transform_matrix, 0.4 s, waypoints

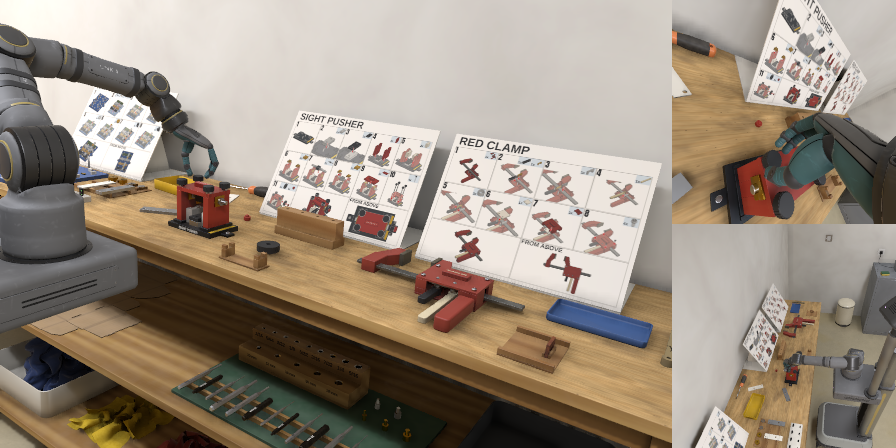R 499 99 125, 0 1 -100, 61 -80 -1, 28, tips 12 19 104, 20 59 105, 5 60 105. Base. Camera -444 -924 422, 80 53 -28, 57 -82 7
matrix: 0.796 0.606 -0.001 0.499 0.606 -0.796 0.014 0.099 0.007 -0.012 -1.000 0.125; gripper: 0.028; thumb: 0.012 0.019 0.104; index: 0.020 0.059 0.105; middle: 0.005 0.060 0.105
base: 0.000 0.000 0.000

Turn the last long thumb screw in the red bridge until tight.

matrix: 0.046 0.999 -0.010 0.497 0.999 -0.046 0.005 0.099 0.005 -0.010 -1.000 0.123; gripper: 0.029; thumb: 0.012 0.018 0.104; index: 0.020 0.060 0.105
